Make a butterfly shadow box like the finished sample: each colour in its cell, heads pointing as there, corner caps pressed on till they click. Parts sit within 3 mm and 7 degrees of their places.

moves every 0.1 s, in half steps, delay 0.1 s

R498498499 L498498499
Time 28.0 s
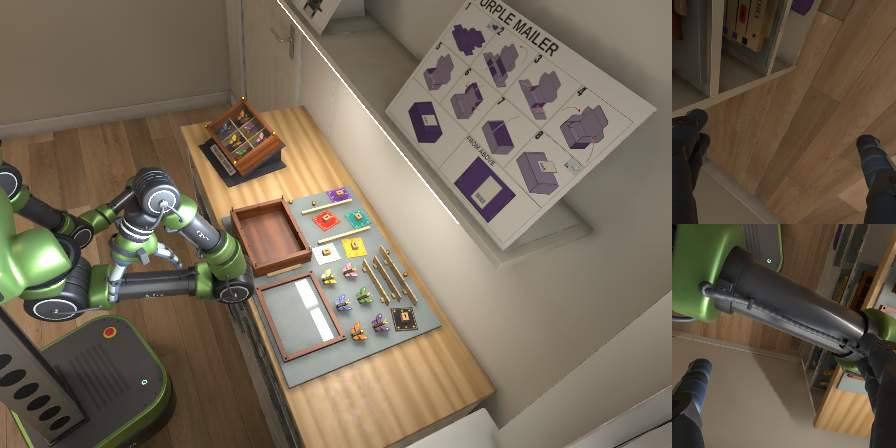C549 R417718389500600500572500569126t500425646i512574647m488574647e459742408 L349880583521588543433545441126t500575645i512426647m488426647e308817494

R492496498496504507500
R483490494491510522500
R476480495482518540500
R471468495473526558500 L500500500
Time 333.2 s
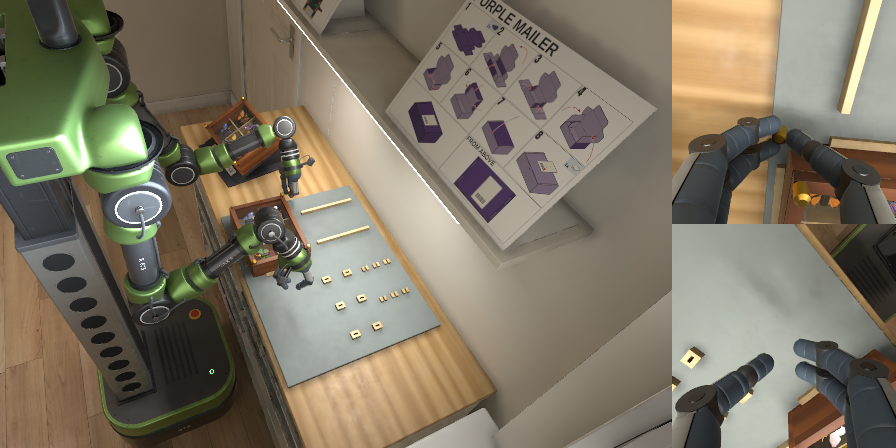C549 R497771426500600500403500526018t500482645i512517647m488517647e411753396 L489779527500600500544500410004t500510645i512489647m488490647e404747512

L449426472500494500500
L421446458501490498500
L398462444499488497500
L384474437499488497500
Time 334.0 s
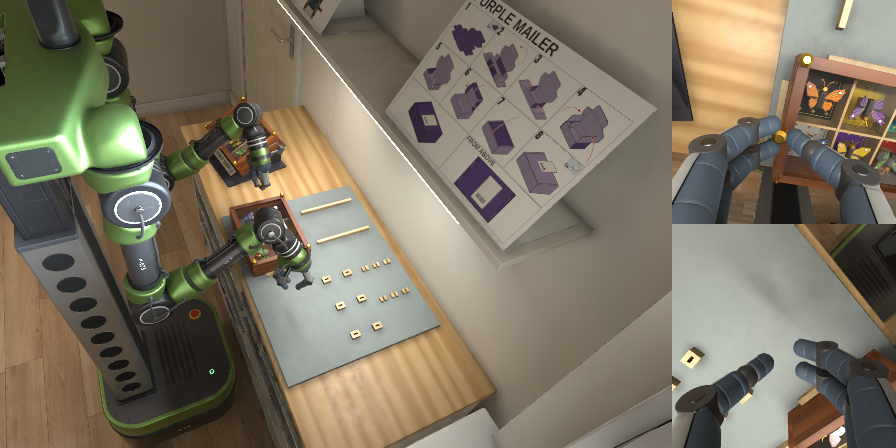C549 R497771426500600500403500526018t500482645i512517647m488517647e411753396 L463762512502600501552499415004t500510645i512489647m488490647e384753504

L395524442499492502500
L419530457
L447528471499496502500
hold
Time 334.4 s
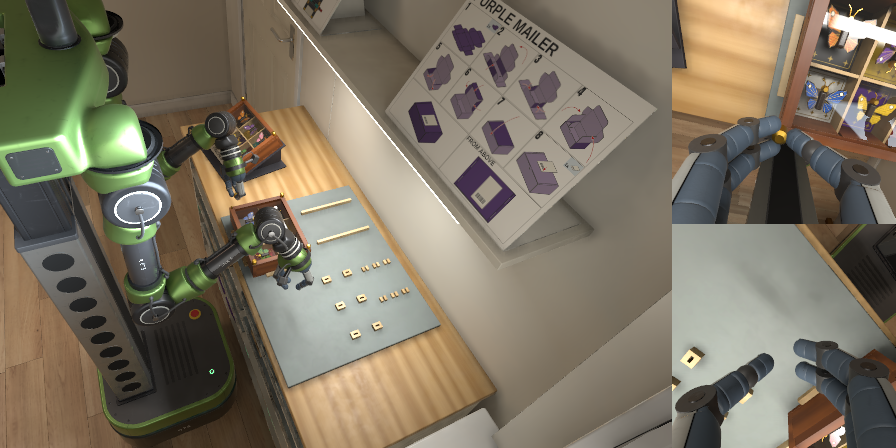C549 R497771426500600500403500526018t500482645i512517647m488517647e411753396 L445766503501600501556500417004t500510645i512489647m488490647e363753497

hold
hold
L498500499
hold
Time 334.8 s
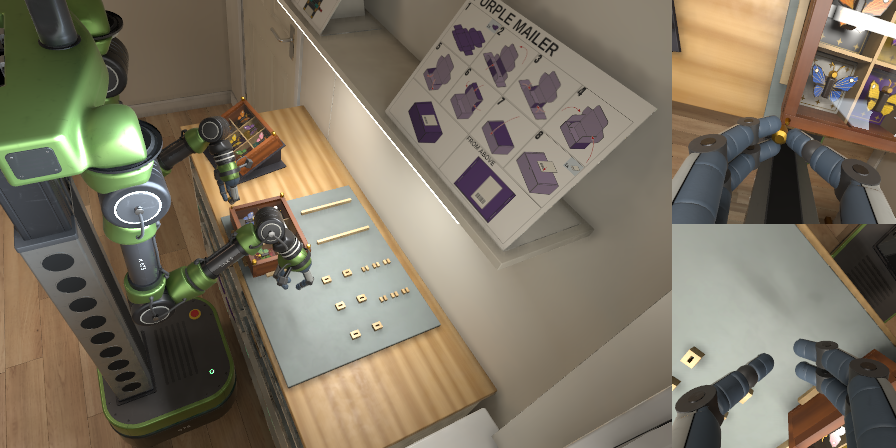C549 R497771426500600500403500526018t500482645i512517647m488517647e411753396 L442768501500600500557501418004t500510645i512489647m488490647e359752496

hold
hold
L503504495
L505510489
L505516489
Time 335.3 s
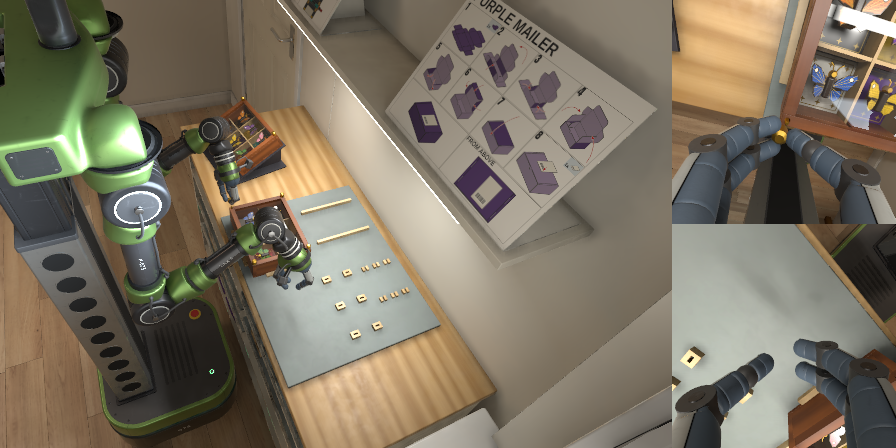C549 R497771426500600500403500526018t500482645i512517647m488517647e411753396 L443768501500600500557501418004t500510645i512489647m488490647e359752496

L502518492
L499518497499500497500
L498516499
L497516501
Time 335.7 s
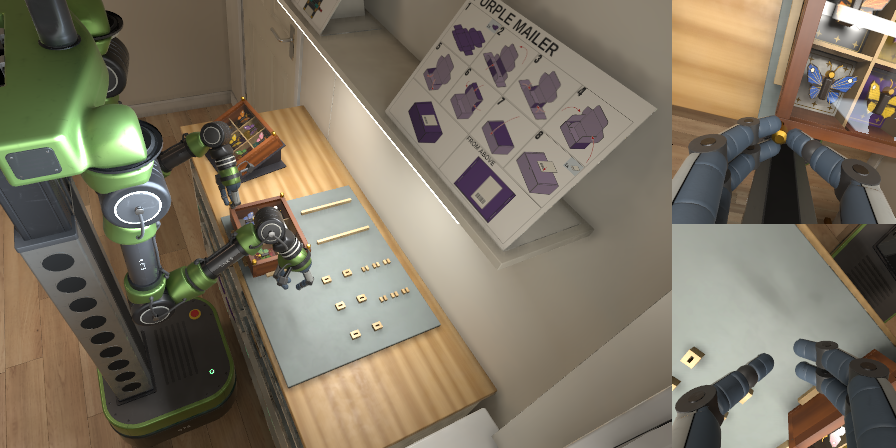C549 R497771426500600500403500526018t500482645i512517647m488517647e411753396 L443771499500600500557500418004t500510645i512489647m488490647e357752496

L498516499t500497499i500504498
hold
hold
hold
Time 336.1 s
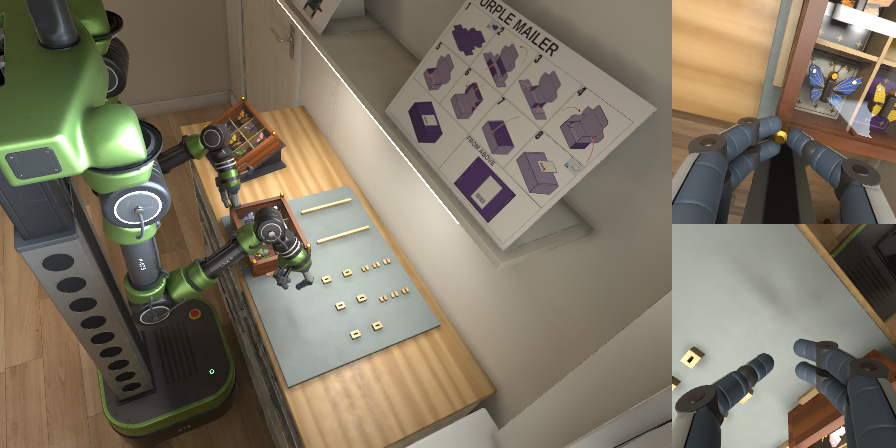C549 R497771426500600500403500526018t500482645i512517647m488517647e411753396 L443774499500600500557500418004t500510645i512489646m488490647e356752496

hold
Lt500498499i500502499m500502499
Lt500499500i500500501m500500501
Lt500502500i500499500m500498500
Lt500503500i500497500m500497500
Lt500504499i500496499m500496499
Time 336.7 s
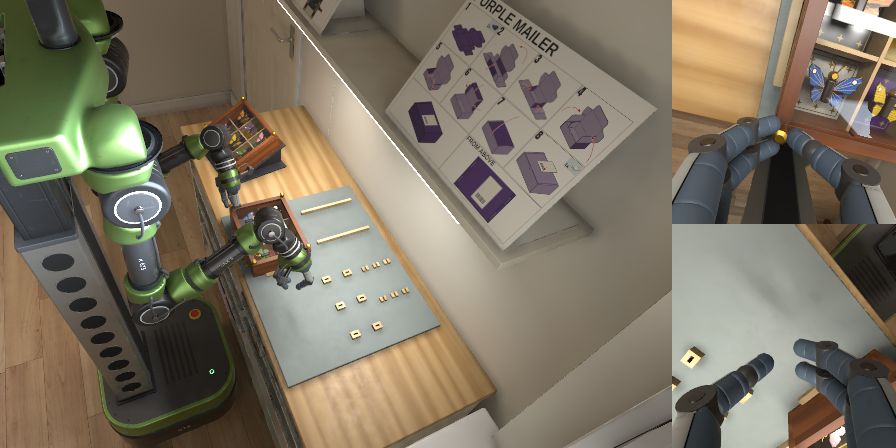C549 R497771426500600500403500526018t500482645i512517647m488517647e411753396 L443774499501600500557500418006t500511646i512488647m488489648e356752496

Lt500506500i500494500m500494500
Lm500495500
Li500499500
L500494500
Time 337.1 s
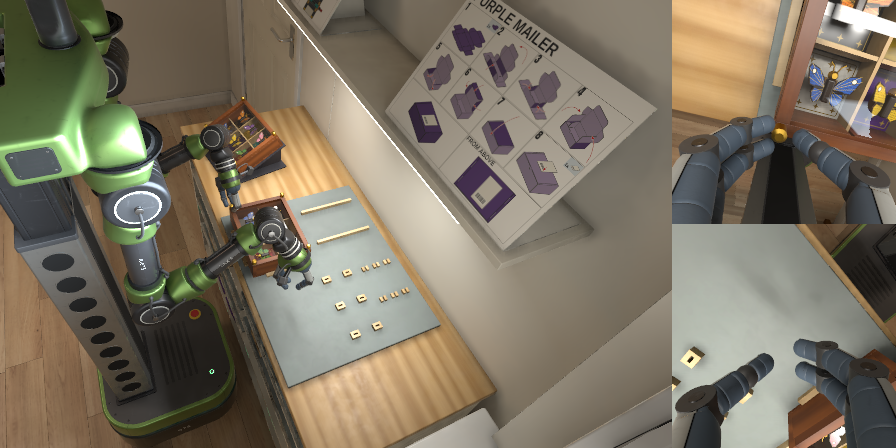C549 R497771426500600500403500526018t500482645i512517647m488517647e411753396 L443774499501600500557500418017t500517645i512483646m488484647e356752496

L498484499
L496476503m500500499
L492472507
L487478516
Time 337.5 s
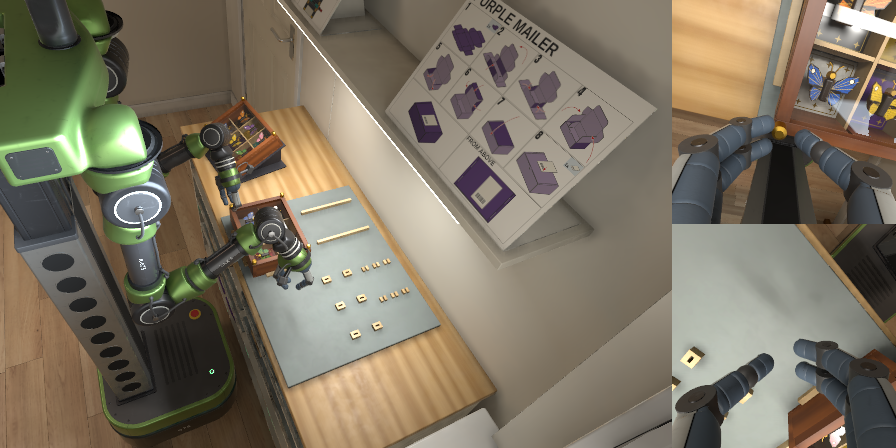C549 R497771426500600500403500526018t500482645i512517647m488517647e411753396 L443772499501600500557500418018t500518646i512483646m488483647e356752496

L481488524
L481500524
L487510518
L491518509
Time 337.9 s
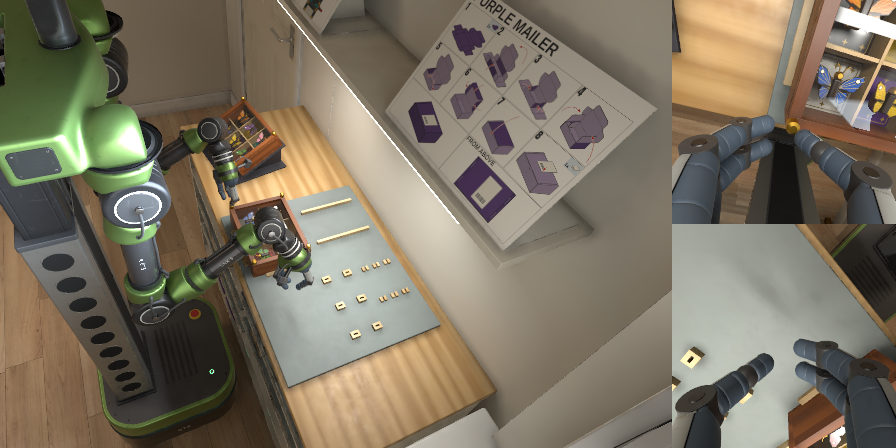C549 R497771426500600500403500526018t500482645i512517647m488517647e411753396 L441770503501600500557499418018t500518646i512483646m488483646e356752495

L496524504
L495526502
L494534504
L493536505
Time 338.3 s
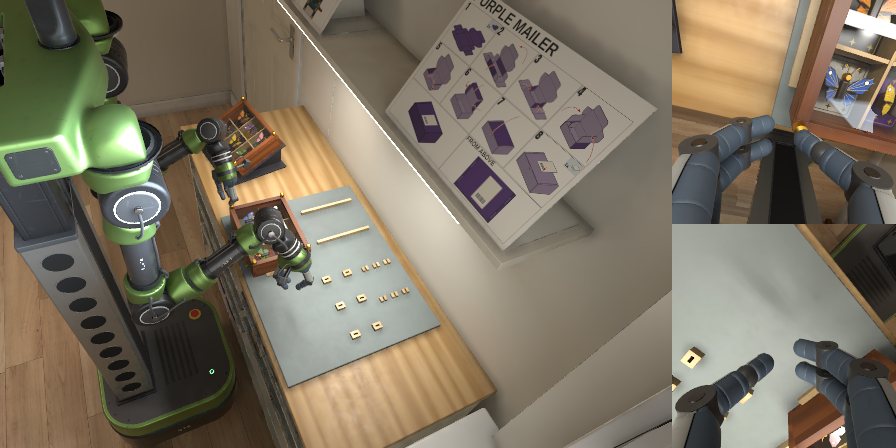C549 R497771426500600500403500526018t500482645i512517647m488517647e411753396 L440771504502600499557499418018t500518645i512483646m488483646e355751494

L492536507
hold
Lt500502503
Lt500502504
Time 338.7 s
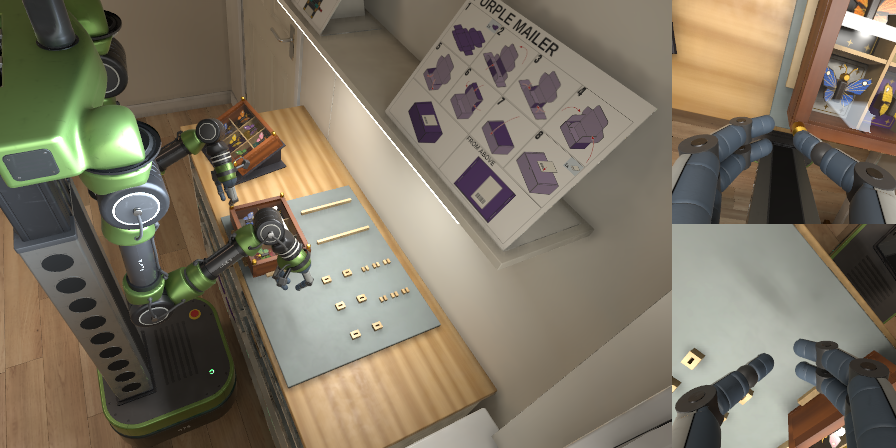C549 R497771425500600500403500526018t500482645i512517647m488517647e411753396 L441772504504600498557497418017t500517643i512483646m488483646e354751493

Lt500503504
L492528507t500510504i500493500m500494500
L496504504t500519504i500487500m500487500
L497476501t500521504
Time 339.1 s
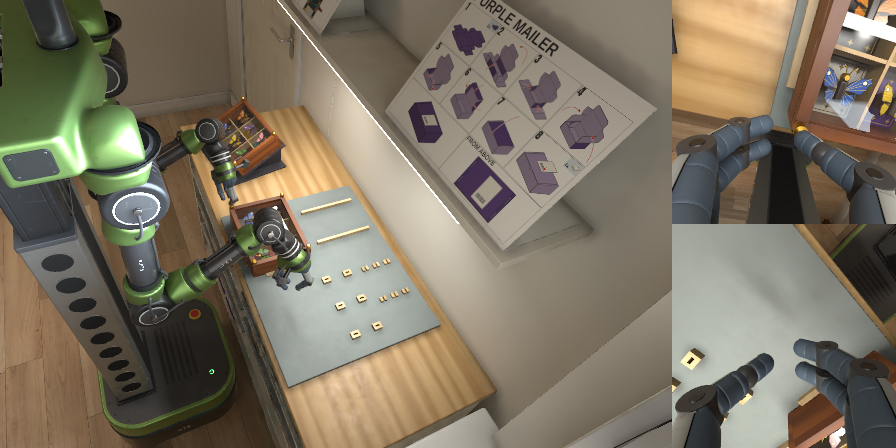C549 R497771425500600500403500526018t500482645i512517647m488517647e411753396 L440772504503600498557496418022t500519644i512480646m488480646e354751493

L500452496t500522503
L501434494504498502500t500510500
L500432496503498499500t500497498
L496442498501498498500t500493498
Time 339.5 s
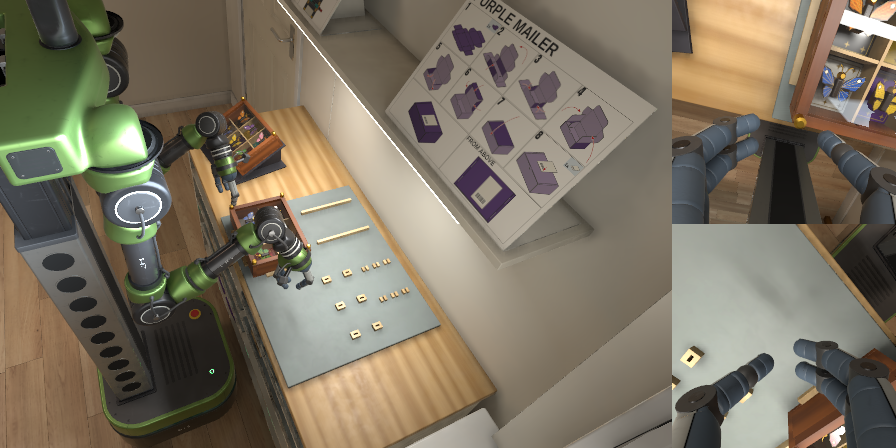C549 R497771426500600500403500526018t500482645i512517647m488517647e411753396 L440765504501600500557499418051t500538647i512470646m488470646e358752495

L497462501499498497500t500494499
L497480501
hold
hold
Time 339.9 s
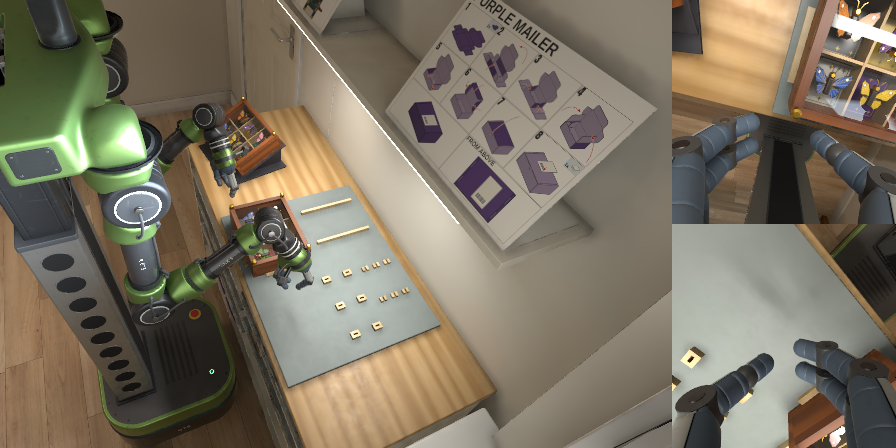C549 R497771426500600500403500526018t500482645i512517647m488517647e411753396 L440758504502600499558498419045t500532645i512470646m488470646e362753496

hold
hold
hold
hold
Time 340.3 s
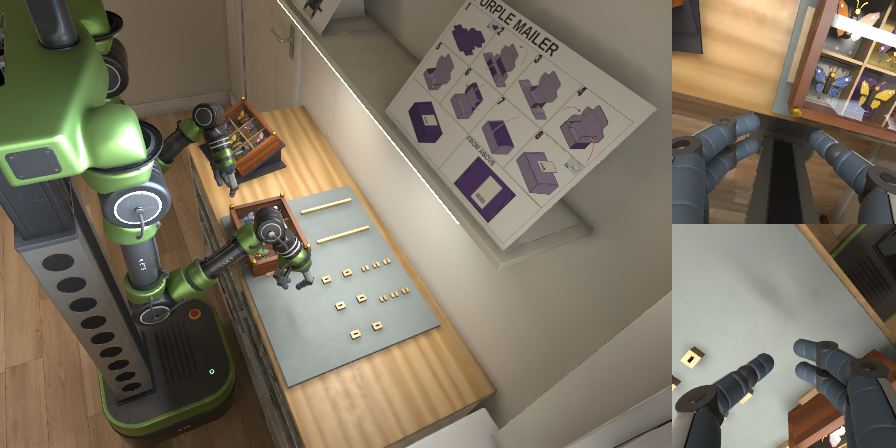C549 R497771426500600500403500526018t500482645i512517647m488517647e411753396 L440758504502600499558498419044t500531645i512470646m488470646e362753496

hold
hold
hold
hold
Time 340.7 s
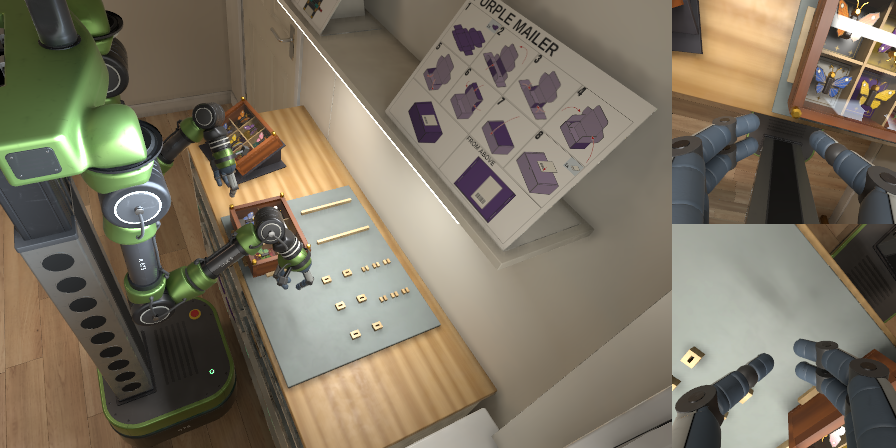C549 R497771426500600500403500526018t500482645i512517647m488517647e411753396 L440758504502600499558498419044t500531645i512470646m488470646e362753496

done
